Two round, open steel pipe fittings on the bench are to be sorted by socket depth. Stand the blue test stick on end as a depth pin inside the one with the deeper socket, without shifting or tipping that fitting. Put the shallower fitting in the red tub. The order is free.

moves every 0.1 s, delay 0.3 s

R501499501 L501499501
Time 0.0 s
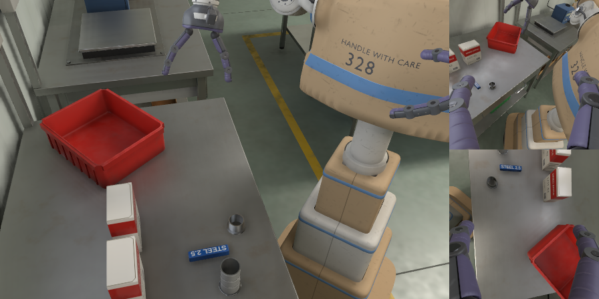C543 R484624449487589456403479487126t500426646i500574647e495559535 L578592389431542559554476580126t500575646i500426647e685577353

hold
R498501499498502499500
R494505497496506497500
R489510496493509495500
R486516493491512493500
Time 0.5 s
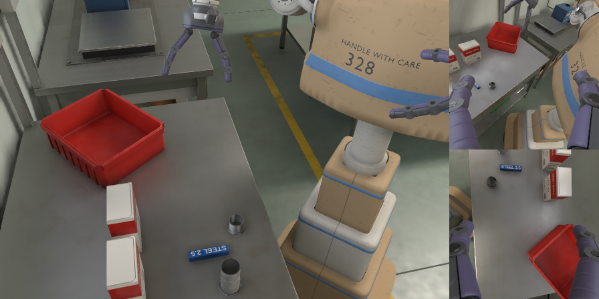C543 R484624449487589456403479487126t500426646i500574647e495559535 L578592389431542559554475580126t500575646i500426647e684577353

R484523491490515490500
R485531488491517489500
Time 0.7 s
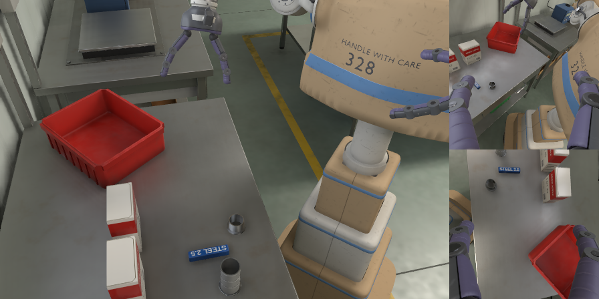C543 R483625448487588454402481491126t500426646i500574647e493561535 L578592389431542559554475580126t500575646i500426647e684577353

R489540484491519488500e478547491
R495547481493518487500e477555485
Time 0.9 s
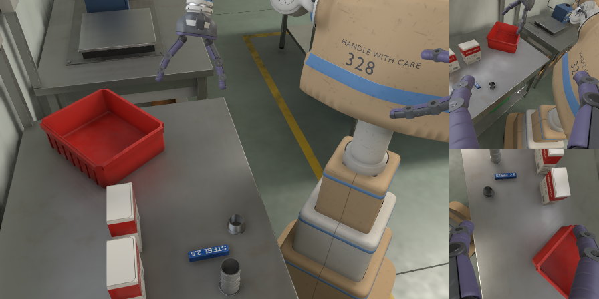C543 R480628446487585449401486501126t500426646i500574647e490567537 L578592389431542559554475580126t500575646i500426647e685577353

R503554476495517487500e477557476
R513558473498515489500e479557467
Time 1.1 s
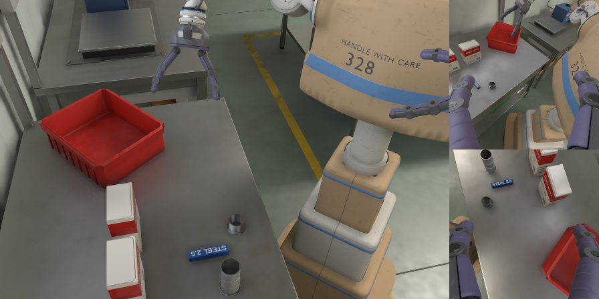C543 R476635443488583445401495513126t500426646i500574647e486575536 L578592389431542559554475580126t500575646i500426647e685577353

R523558471500512491500e484554459
R533556469502509493500e487550451
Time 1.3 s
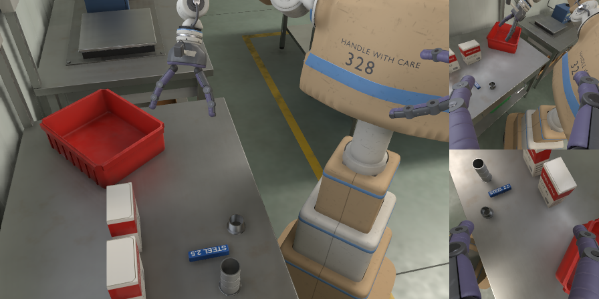C543 R474645439489581442404506527126t500426646i500574647e481586534 L578592389431542559554475580126t500575646i500426647e685577353

R538552471504506497500e491543446
R541545473504502501500e496536444
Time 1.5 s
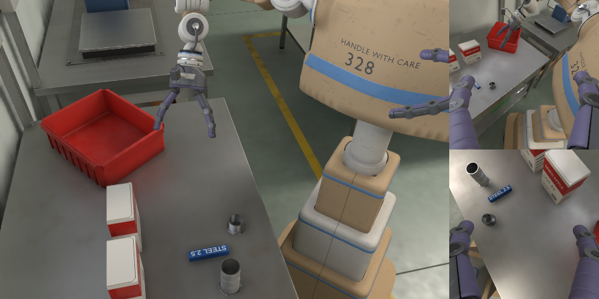C543 R476657434490581442408515537126t500426646i500574647e477598528 L578592389431542559554475580126t500575646i500426647e685577353

R541537476503499504500e501529445
R538530480503497506500e504521446
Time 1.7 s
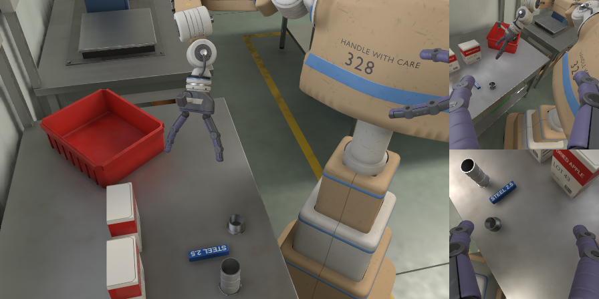C543 R482670427491582444412520543126t500426646i500574647e474609518 L578592389431542559554475580126t500575646i500426647e685577353

R533522483502496508500e506514449
R527516486501496509500e508510454
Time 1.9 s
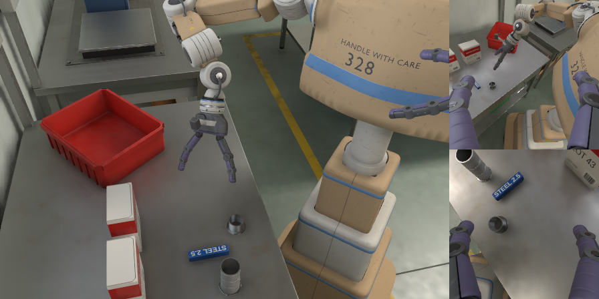C543 R490680421490584446413518545126t500426646i500574647e473616506 L578592389431542559554475580126t500575646i500426647e685577353

R520511490500496509500e508506464
R515507493499496507500e508502473
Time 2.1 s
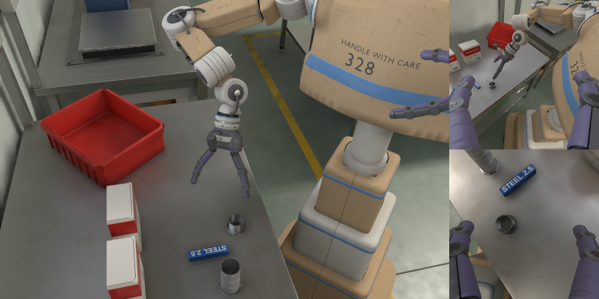C543 R498687416487584448411514544126t500426646i500574647e473621495 L578592389431542559554475580126t500575646i500426647e685577353

R510503495499497505500e505501481
R506501498500498503500e503501488
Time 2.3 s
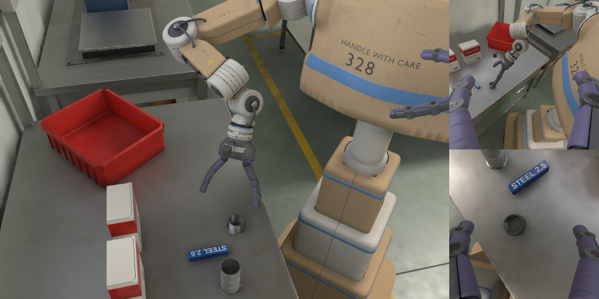C543 R504691413483584448409507541126t500426646i500574647e475623485 L578592389431542559554475580126t500575646i500426647e685577353

hold
hold
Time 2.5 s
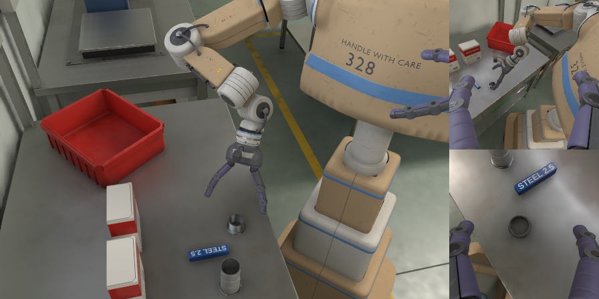C543 R507693411480583447408502539126t500426646i500574647e476624480 L578592389431542559554475580126t500575646i500426647e685577353

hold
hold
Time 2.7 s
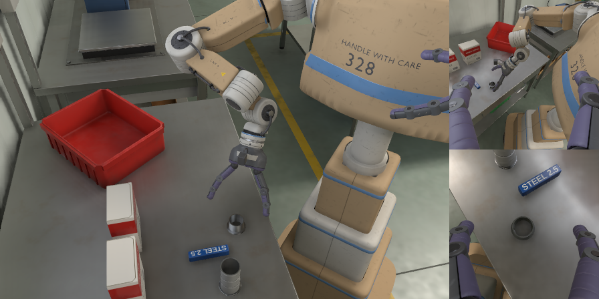C543 R508693410479582447407500537126t500426646i500574647e477624477 L578592389431542559554475580126t500575646i500426647e685577353

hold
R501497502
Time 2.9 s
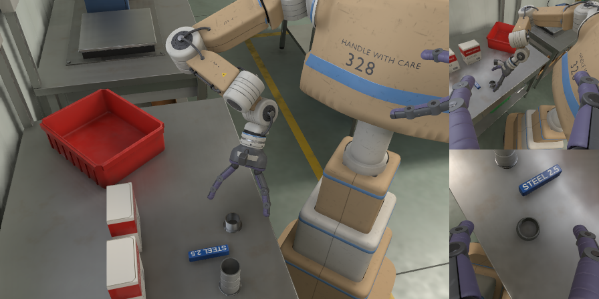C543 R508693410479582447407500537126t500426646i500574647e477624477 L578592389431542559554475580126t500575646i500426647e685577353

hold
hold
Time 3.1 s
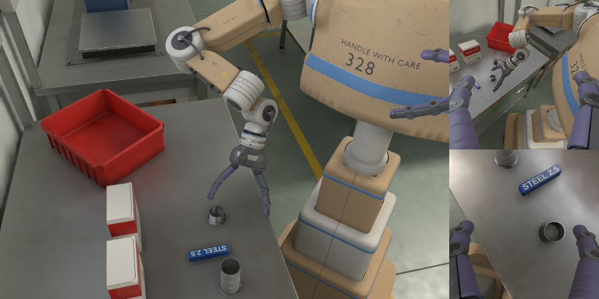C543 R508694410479582447407500537126t500426646i500574647e477624477 L578592389431542559554475580126t500575646i500426647e685577353

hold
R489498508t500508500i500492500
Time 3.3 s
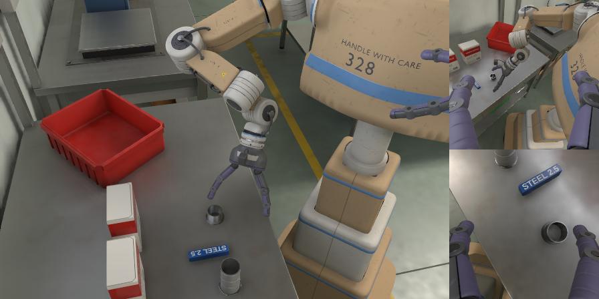C543 R508693410479582447407500537126t500426646i500574647e477624476 L578592389431542559554475580126t500575646i500426647e685577353

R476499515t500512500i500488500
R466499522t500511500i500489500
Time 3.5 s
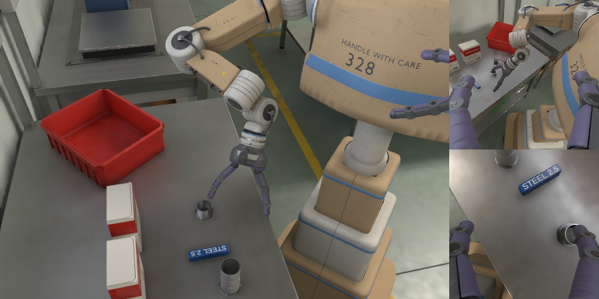C543 R508693410479582447407500537126t500426646i500574647e477624476 L578592389431542559554475580126t500575646i500426647e685577353

R462498524499500500500t500509499i500490499
R466498521t500506500i500489500
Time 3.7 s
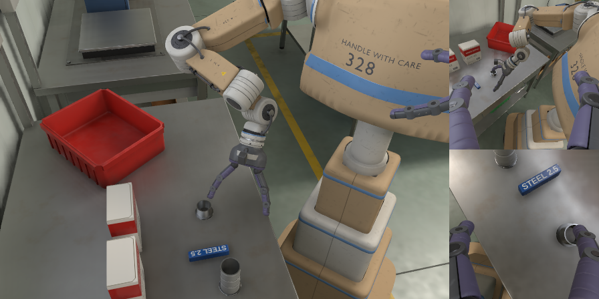C543 R507693411479582447407500537126t500427646i500572647e476623479 L579592389431542559554475580126t500575646i500426647e685577353

R473498516t500505500i500489500
R485499509t500506500i500488500
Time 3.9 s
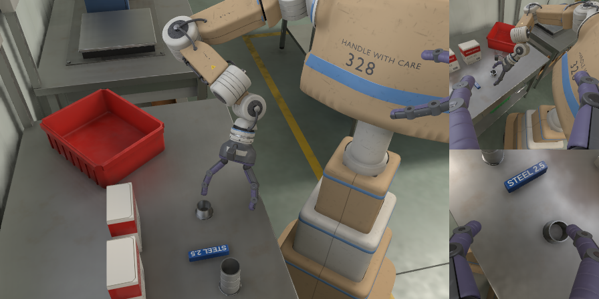C543 R500693415479582447407500537109t500437646i500563647e474621490 L578592389431542559554475580126t500575646i500426647e685577353

R496499503t500507500i500489500
Rt500508500i500489500
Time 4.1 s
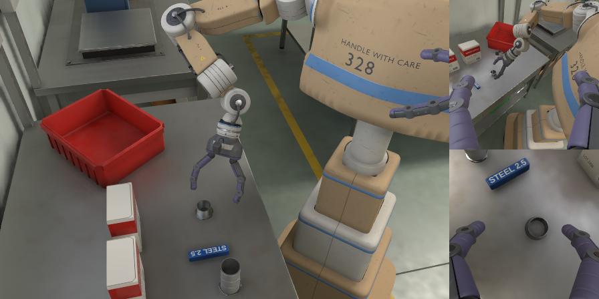C543 R492693420479582447407500537099t500441646i500557647e473618500 L578592390431542559554476580126t500575646i500426647e685577353

Rt500508500i500495500
Rt500508500i500496500
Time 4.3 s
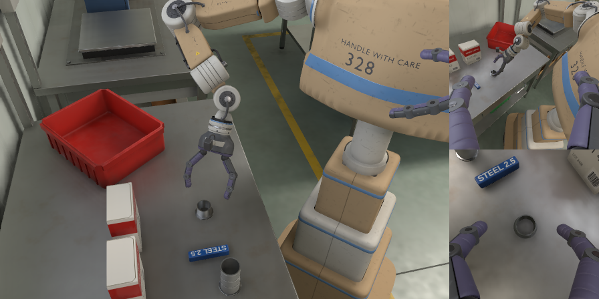C543 R488693422479582447407500537089t500444646i500550647e473616505 L578592389431542559554475580126t500575646i500426647e685577353

Rt500508500
Rt500499500i500494499
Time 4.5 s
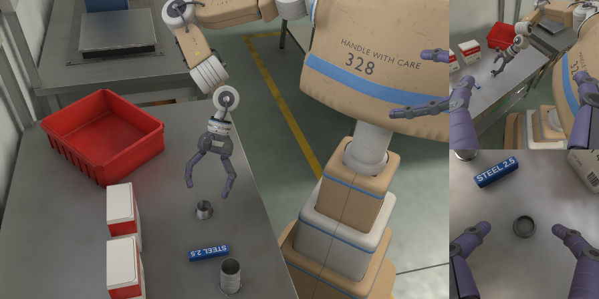C543 R488693422479582447407500537077t500449646i500543647e473616505 L578592389431542559554475580126t500575646i500426647e685577353

R502499500t500512499i500477496
Rt500504499i500494499
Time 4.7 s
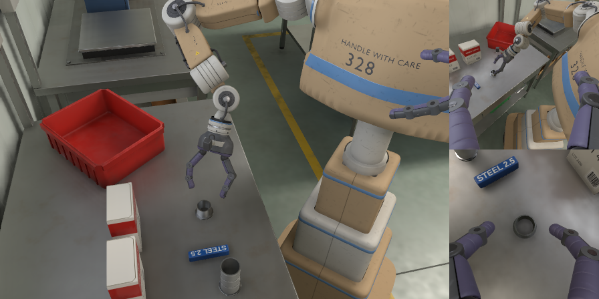C543 R488693422479582447407500537070t500454646i500541647e473616505 L578592389431542559554475580126t500575646i500426647e685577353

Rt500502500i500506501
hold
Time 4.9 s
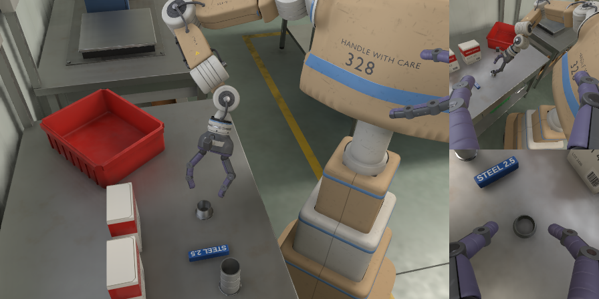C543 R488693422479582447407500537065t500458646i500539647e473616505 L578592389431542559554475580126t500575646i500426647e685577353

hold
R499507500
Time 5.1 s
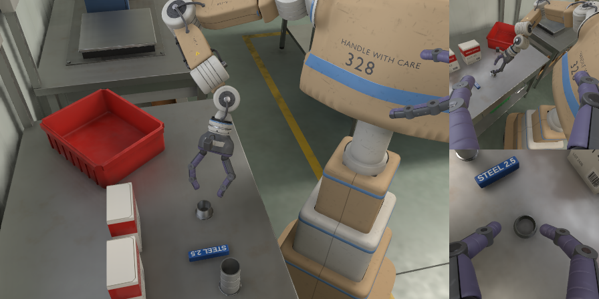C543 R488693422479582447407500537046t500464646i500526645e473616505 L578592389431542559554475580126t500575646i500426647e685577353

R497516499
R497524498
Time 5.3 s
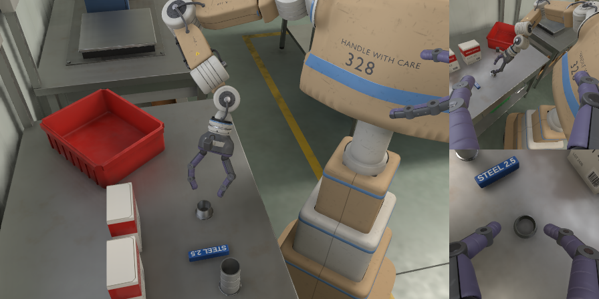C543 R488693422479582447407500537058t500461646i500536647e473616505 L578592389431542559554475580126t500575646i500426647e685577353

R497527498
R498524498e502508490
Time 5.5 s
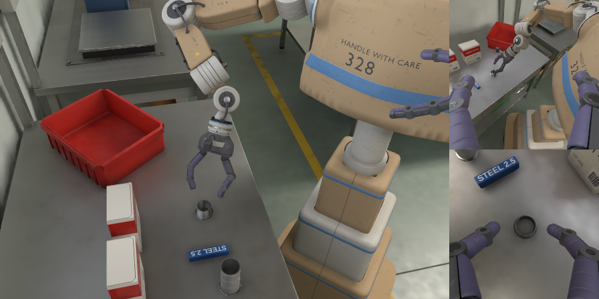C543 R488695422479582447407500537062t500461646i500538647e473617505 L578592389431542559554475580126t500575646i500426647e685577353

R500518498e498499485
R500513498e498497484
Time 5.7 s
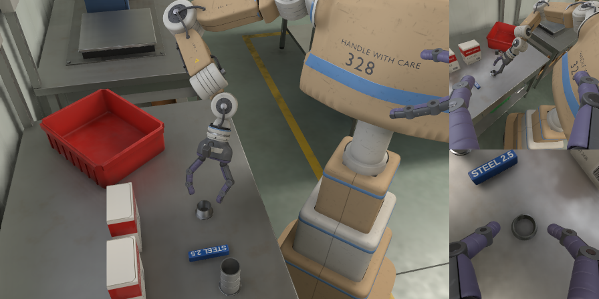C543 R487700421479582447407500537062t500460646i500539647e474620505 L578592389431542559554475580126t500575646i500426647e685577353

R500511499e499499487
R500506500e499499492
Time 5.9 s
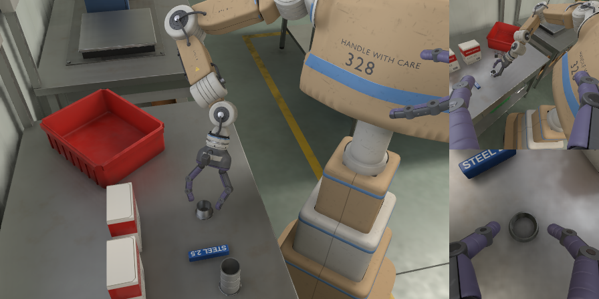C543 R487706421479582447407500537062t500460646i500539647e474622503 L578592389431542559554475580126t500575646i500426647e685577353

Re500500496
hold
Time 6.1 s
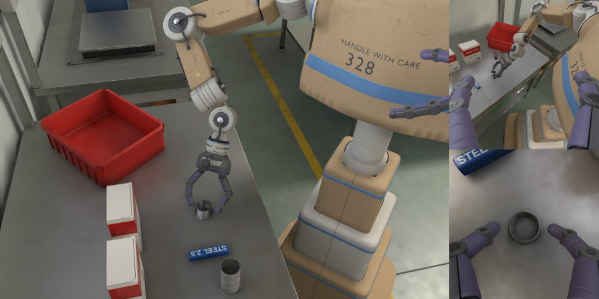C543 R486709420479582447407500537062t500460646i500539647e474621500 L578592389431542559554475580126t500575646i500426647e685577353

hold
Rt500505500i500495500
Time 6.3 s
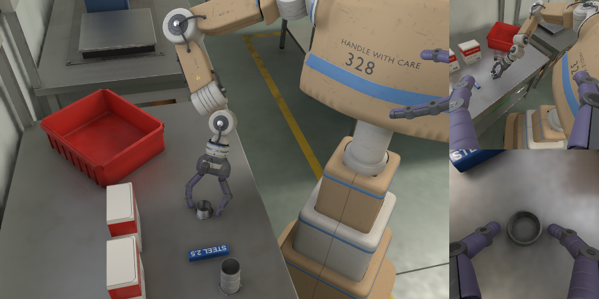C543 R486711420479582447407500537062t500460646i500539647e473621498 L578592389431542559554475580126t500575646i500426647e685577353

hold
Rt500505500i500495500
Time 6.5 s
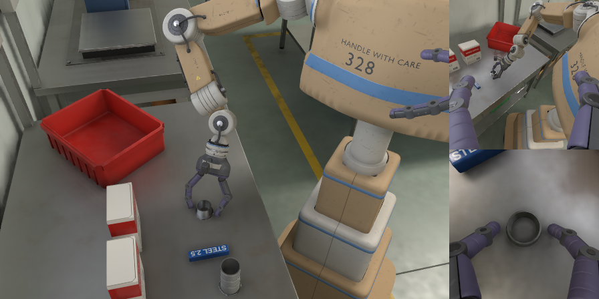C543 R486711420479582447407500537062t500460646i500539647e474621498 L578592389431542559554475580126t500575646i500426647e685577353

Rt500505500i500495500
Rt500505500i500495500
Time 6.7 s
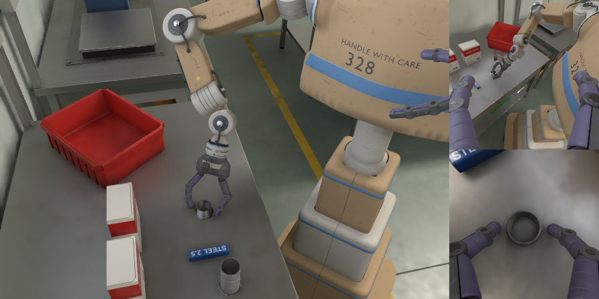C543 R486711420479582447407500537058t500463646i500537647e474621498 L578592389431542559554475580126t500575646i500426647e685577353

Rt500505500i500495500
Rt500505500i500494500
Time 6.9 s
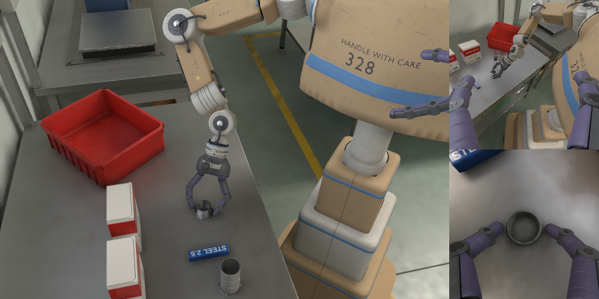C543 R486711420479582447407500537052t500466646i500534647e474621498 L578592389431542559554475580126t500575646i500426647e685577353

Rt500506500i500494500
Rt500506500i500494500
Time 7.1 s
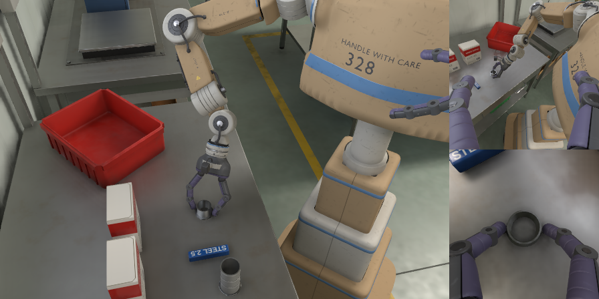C543 R486711420479582447407500537046t500469646i500531647e474621498 L578592389431542559554475580126t500575646i500426647e685577353

Rt500506500i500494500
Rt500502499i500498499
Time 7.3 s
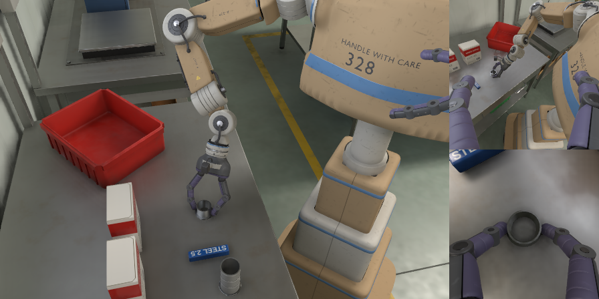C543 R486711420479582447407500537040t500472646i500528647e474621498 L578592389431542559554475580126t500575646i500426647e685577353

Rt500505498i500491497
Rt500509497i500485495
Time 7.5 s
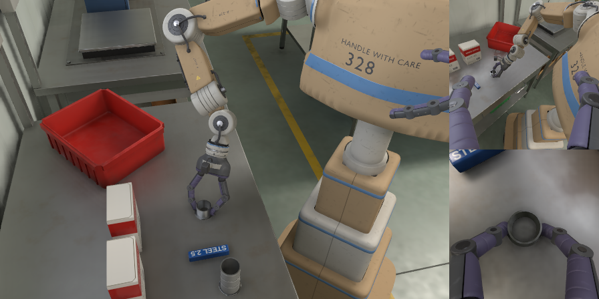C543 R486711420479582447407500537034t500475647i500526647e474621498 L578592389431542559554475580126t500575646i500426647e685577353

Rt500512496i500482494
R500497501i500484495
R496490504t500508498i500489497
